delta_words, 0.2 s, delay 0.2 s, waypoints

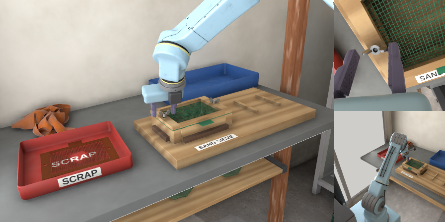R -10 325 752, -8 93 35, 97 0 23, 43. Camera 1230, -3 40 92, 100 7 0

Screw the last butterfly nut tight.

R left 1 up 3 near 8 tipnear 11 cw 34 tipleft 1
